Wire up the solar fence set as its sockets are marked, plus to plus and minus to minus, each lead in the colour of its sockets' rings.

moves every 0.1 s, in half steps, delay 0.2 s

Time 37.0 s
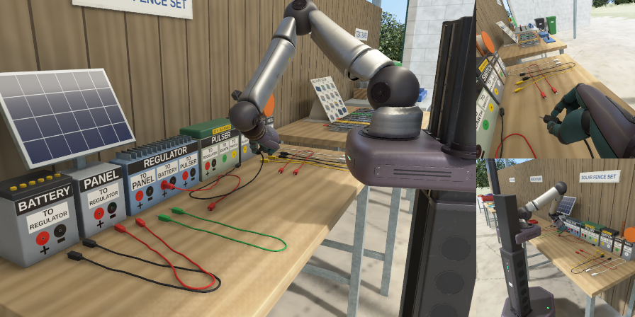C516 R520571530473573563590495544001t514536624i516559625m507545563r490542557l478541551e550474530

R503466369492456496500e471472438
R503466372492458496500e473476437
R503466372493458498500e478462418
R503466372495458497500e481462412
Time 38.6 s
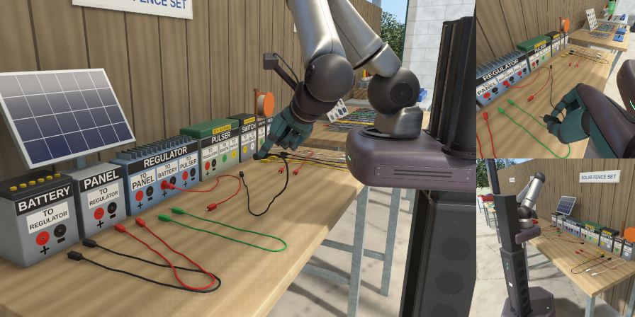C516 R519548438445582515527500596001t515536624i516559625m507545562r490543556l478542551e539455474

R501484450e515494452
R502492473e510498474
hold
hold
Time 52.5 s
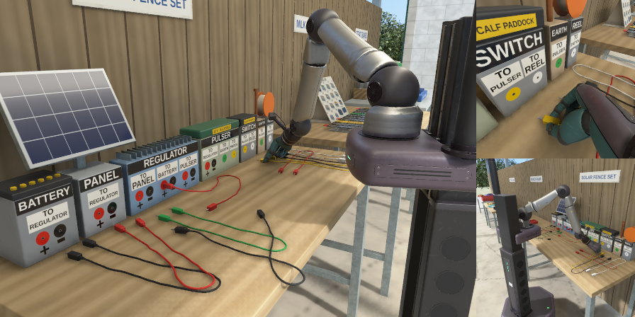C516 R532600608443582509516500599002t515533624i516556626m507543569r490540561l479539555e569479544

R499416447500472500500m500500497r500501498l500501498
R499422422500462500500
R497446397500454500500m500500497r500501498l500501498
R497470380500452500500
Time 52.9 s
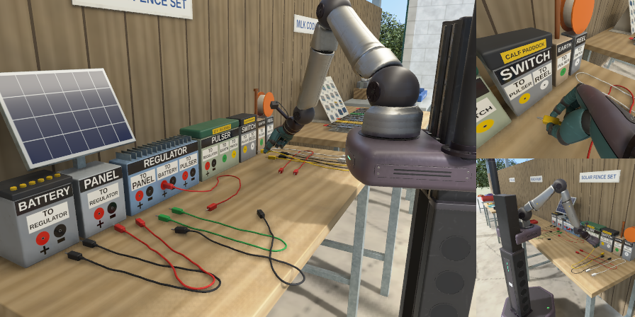C516 R532588603443582503505500600002t515533624i516556626m507543566r490540558l479540553e575470540

R495490371498450501500
R493500370498450501500m500501499r499501499l500501499
R493504370498450501500
R493506370498450501500
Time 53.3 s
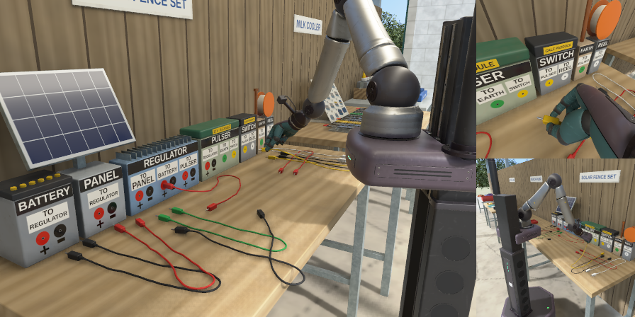C516 R531583582444582487478500598002t515533624i516556626m507544564r490541557l478541551e587461536

R493508370498452501500m500501499r500502500
R493516373498452501500
R494538380500462500500
R495562394500472500500
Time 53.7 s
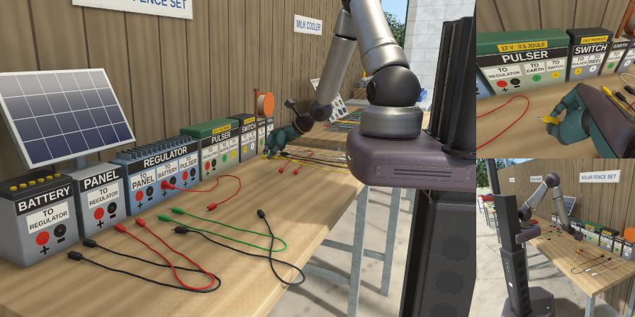C516 R530584563449582474454500589002t515533624i516556626m507545563r490542556l478542551e591460536

R497576423500484500500
R499576454
R501558482
R502538493
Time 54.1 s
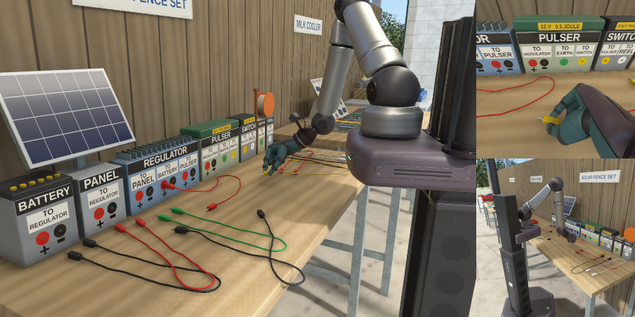C516 R529594543455582464438500578003t515533624i516556626m507545563r490543556l478542551e588466541

R500518497
hold
hold
hold
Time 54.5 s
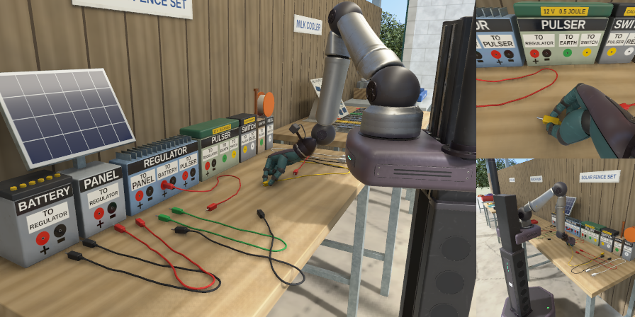C516 R529601542455582464438500578003t515533624i516556626m507545563r490543556l478542551e585474546

R502498499t502516495i502485494
R502496499t501505499i501495499
R502494499t500499500i500501500
R502492499t500497500i500503500
R502490499t500495500i500504500
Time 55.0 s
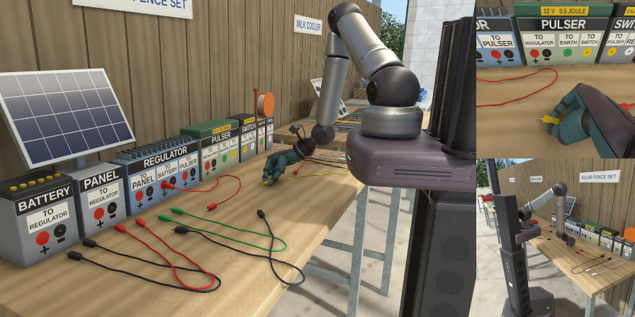C516 R529601542455582464438500578003t515533624i516557626m507545563r490543556l478542551e585474546

R501484502t500492500i499511499m500498503r500498503l500499503
R501476502t500495500i499508499m500499504r500499503
R505466506500502500500t500499500m500499507r500498506l501498506
R515448519500510500500m500500504r500499504l501499503
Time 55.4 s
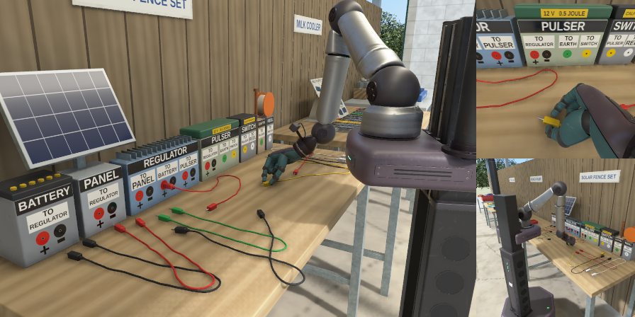C516 R529600542455582464438500578012t515527624i516562626m507545563r490543557l478541551e586473545

R526434538501522502500m500498504
R533436558501532502500m500499504r500500502l500500502
R536450574500540500500r500500502
R533468586500544500500r500500502
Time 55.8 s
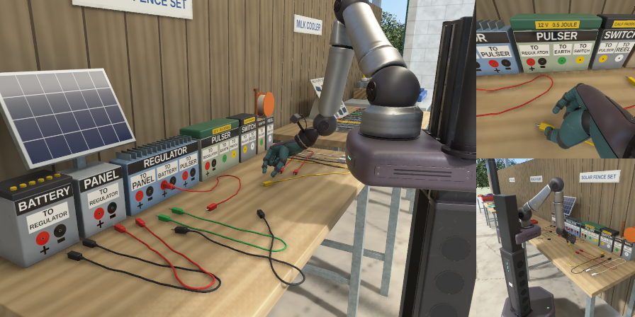C516 R530594544454582465440500580015t515526624i515568625m507544569r490541562l479539556e589465540

R531480593500546500500m499501502r500500502l500500502
R528488596500546500500
R526492597500546500500r500499501
R525494595500546500500
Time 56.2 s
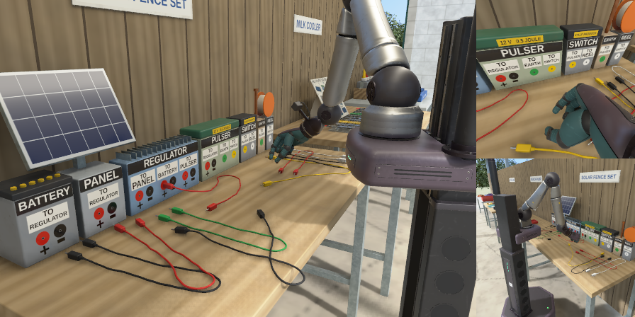C516 R536585557447582477460500592014t515526624i515568625m507542573r490541564l478539558e592459535

R524496594500546500500l501500500
R522496595502546499500
R523498597502546499500
R522500595502546499500
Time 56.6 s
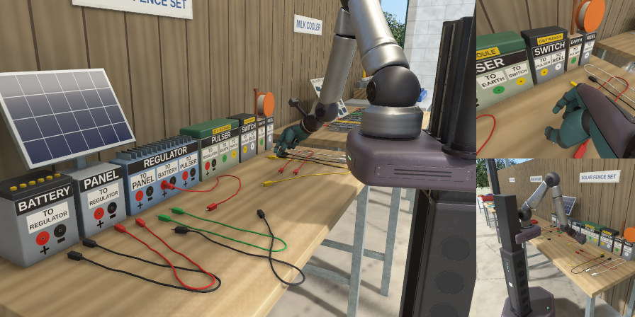C516 R541584577443582493490501599015t515526624i515568625m506543574r490540566l478539560e590459534

R524504594500546500500
R522508592501546502500
R522514592502546499500
R519520585502540499500
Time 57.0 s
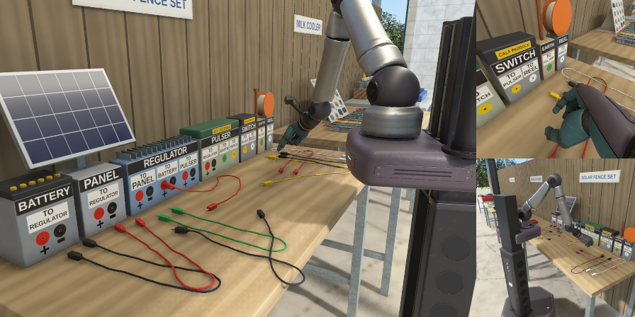C516 R544584594443582509517500599015t515526624i515568625m506543574r490540566l479539559e583461535

R516522574502532499500
R514520556500520500500
R511516540
R507508522
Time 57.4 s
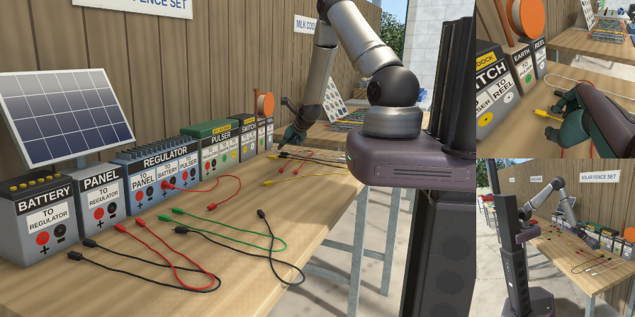C516 R548587610447582523540500592015t515526624i515568625m506543574r490540566l479539559e574466537

hold
hold
hold
R487504503
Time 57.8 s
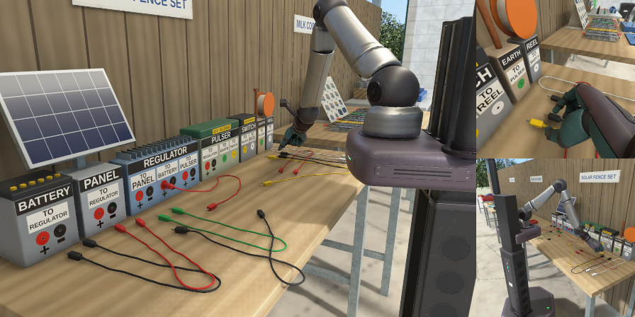C516 R549590615448582525544501590015t515526624i515568625m506543574r490540566l479539559e573470540

R472510510502498499500
R455526518502494499500
R449538523502492499500
R460548517
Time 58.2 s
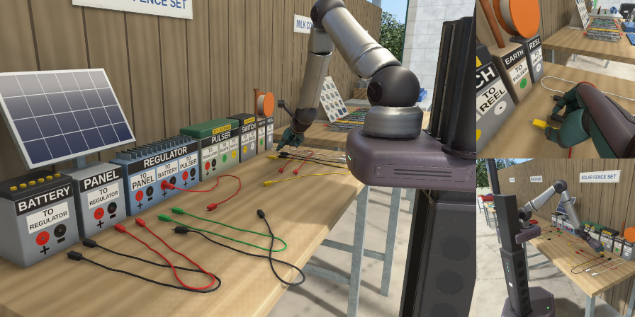C516 R546591617448582525543500590015t515526624i515568625m506543574r490540566l479539559e571471540

R477550510
R493538501
R499524498
R500510497
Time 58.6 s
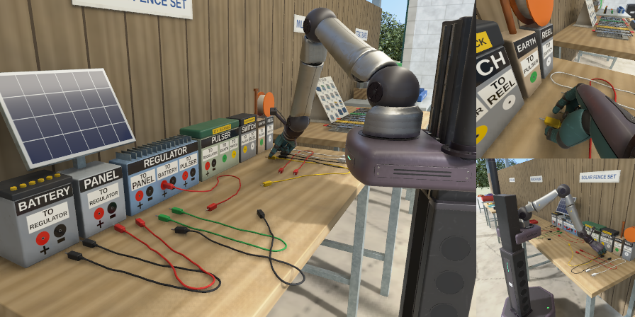C516 R540599620448582523540500592015t515526624i515568625m506543574r490540566l479539559e566479543

hold
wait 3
R503500500t500505500i500496500
R502498503
R504498505t500505500i500496500
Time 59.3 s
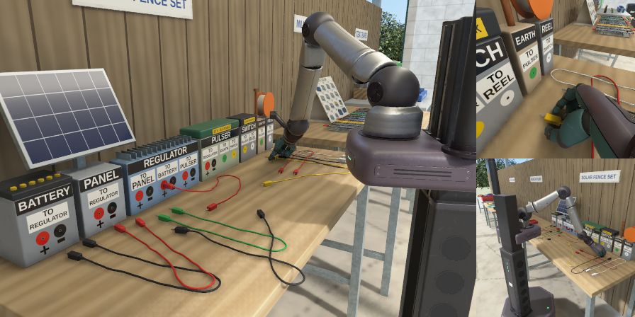C516 R540601620448582523540500592014t515526624i515568625m506543574r490540566l479539559e566481544

Rt499505500i500496500
Rt499505500i500496500
Rt499505500i500496500
Rt499506499i500496500
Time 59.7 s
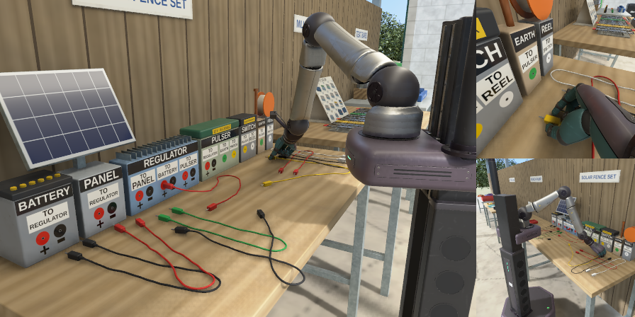C516 R540601620448582523540500592007t516531625i515564625m506543574r490540566l479539559e566482545

Rt500502499i500499500
R500488497t500508497i501493497m500500499r500500499l500500499
R497474492t501515495i502485495m500500497r500500497l500500497
R487458477501506502500t501511497i502490497
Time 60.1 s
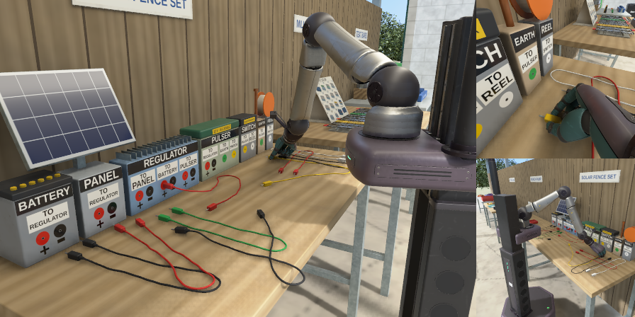C516 R540601620448582523540500592002t515535625i515561626m506543574r490540566l479539559e566482545

R471450457501510502500t501508498i501492498m500500497r500500497l501500497
R450454435500516500500m500500497r500500497
R437462425500518500500t501509497i501491497m500500497r500500497l501501498
R427474440500516500500t502512496i502489496m500500497r500500497l500500498
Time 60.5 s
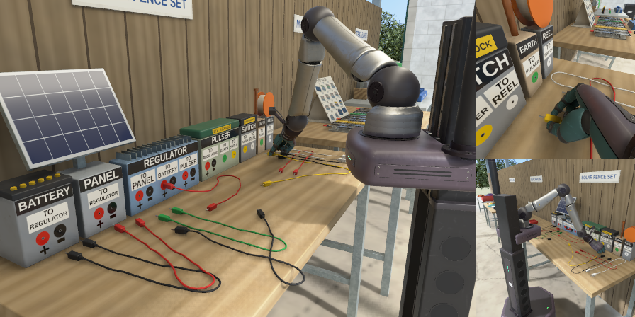C516 R538596617448582525543500590001t515536624i516560625m506544571r490540563l479539556e563477540

R427484463500512500500t502514495i502487495m500500497r500500497l500500498
R440492489t502511496i502490496m500500497l500500498
R458496502t501508498i501493498m500500497r500501498l500501498
R478498507m500500497
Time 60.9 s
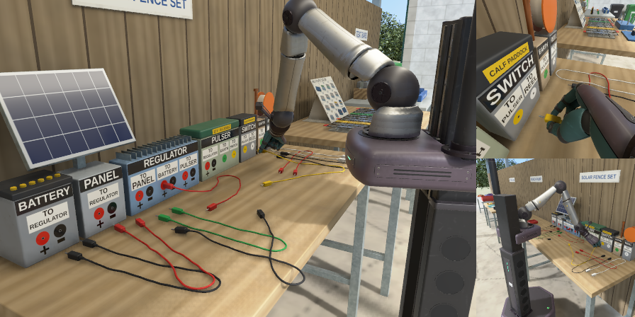C516 R527591608450582530551500586001t515536624i516560625m506544567r490540559l479540554e547473527

Rl500501499
Rm500501498r499501499l500501499
hold
hold
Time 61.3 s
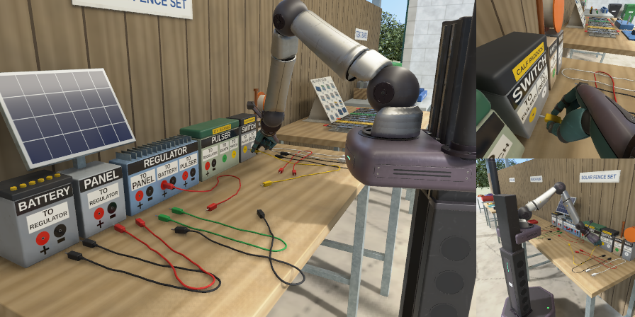C516 R521591608451582530552500586001t515536624i516561625m506544564r491540557l479541552e542475523

Ri501491497r500502499
hold
R504498499
hold
hold
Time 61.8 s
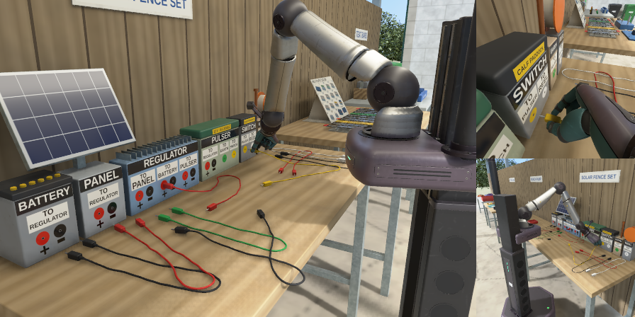C516 R521591608451582530552500586002t515536624i516560625m506545563r490543556l478542551e541475523

hold
R493498501
R487498503
R482498504
R485498504
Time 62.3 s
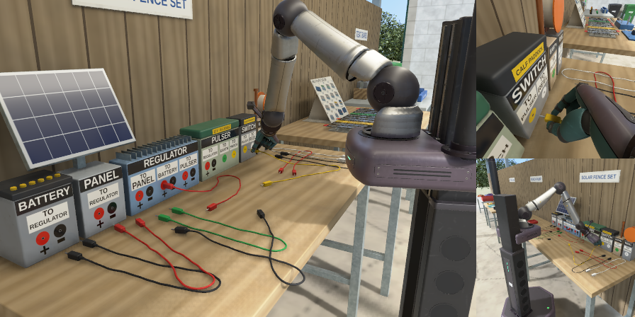C516 R521591608451582530552500586002t515536624i516560625m506545563r490543556l478542551e542475523

R488498504
R491498505
hold
hold
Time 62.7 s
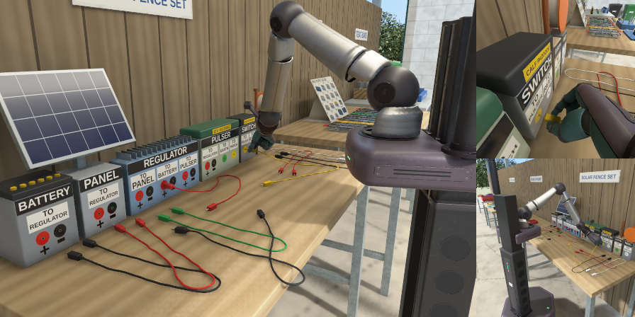C516 R518591609451582530552500586002t515536624i516560625m506545563r490543556l478542551e539477522

hold
R494498499t502510497i501490497
R490498500t503513496i502487496
R484498502t503516494i503484494
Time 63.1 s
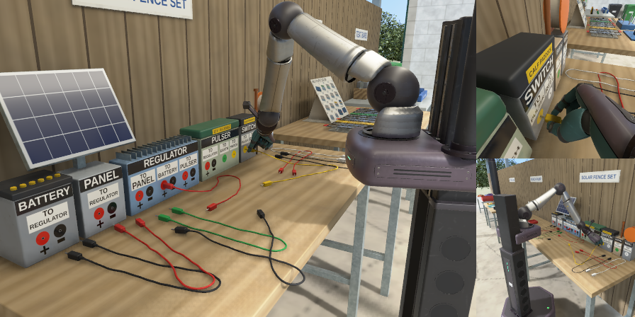C516 R517591610451582530552500586002t515536624i516560625m506545563r490543556l478542551e539477521

R483498504t503518493i503481493e479514486
R479498506t504521492i504478491
R478496505t504522490i504476489
R477496506t505525489i505473488
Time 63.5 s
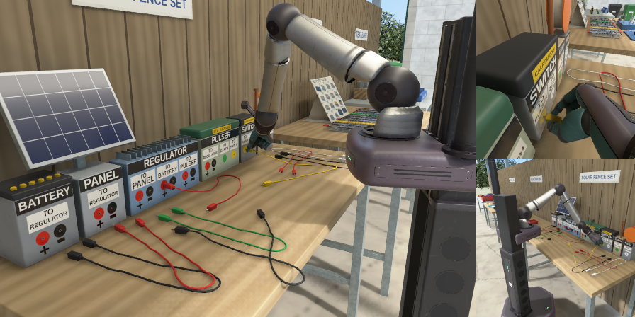C516 R516591610451582530552500585001t515537624i516560625m506545563r490543556l478542551e537478520

R477498506i503473487
Rt508524490
Rt511524490i504474488
hold
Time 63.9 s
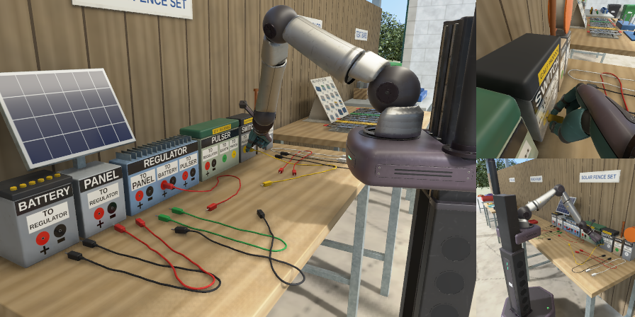C516 R514590611452582530553500585000t510538623i517560625m506545563r490543556l478542551e534480518

hold
R495498497t509519493i504480492
R499498496t503506498i501493498
R505496493t500499500i500501500
R509494493t499497500i499502500
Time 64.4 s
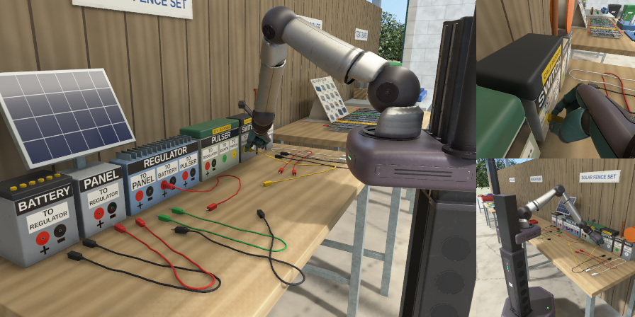C516 R514590611451582530552499585000t512538623i516561625m506545563r490543556l478542551e533480517

R520486487t499495500i499503500
R535476483t501490500i499506499m500499505r500498504l500500503
R562464481498504501500t503491501i500506500m500499504r500499504l500499503
R586460486498506501500i500502500m500499507r500498507l501498506
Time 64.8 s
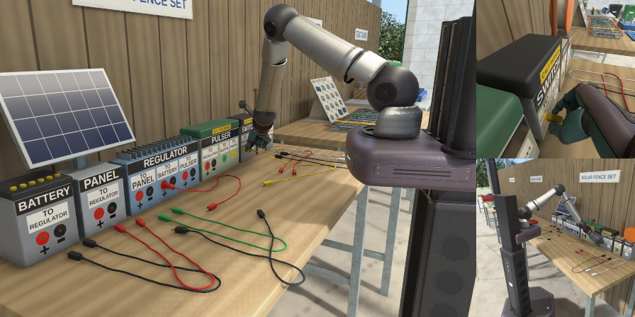C516 R514590610451582530552499586005t511535623i515565626m506545563r490543556l478542551e535478519

R604468499500508500500i500498500l500499503
R614484514500508500500t501500500m500501504r500500503l500500503
R616504527500510500500t501500500i500498500m500501503r500500502l500500502
R614518534498510501500m500500502r500500502
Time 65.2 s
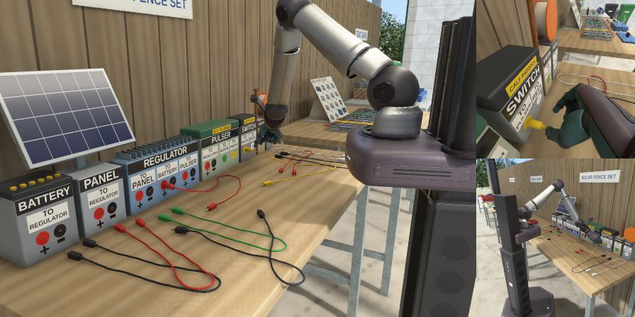C516 R527584608452582531554500584015t514526624i515569625m506543570r490540563l478540556e545469521

R601526534498510501500m500500502r500500502
R588528530500508500500m500500502l501500501
R565522520r500500501
R546516512
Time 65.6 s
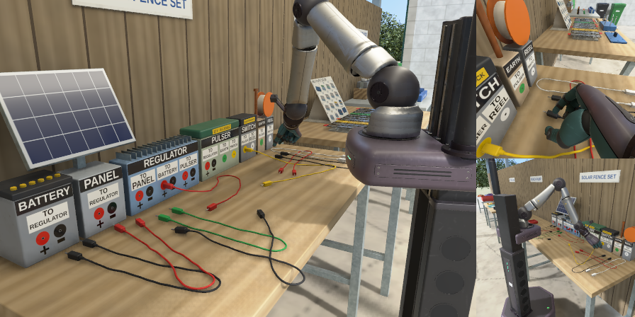C516 R546586614453582533559501581014t515526624i515568625m506544573r490540565l478540558e558468531

Rl500499501
hold
hold
hold
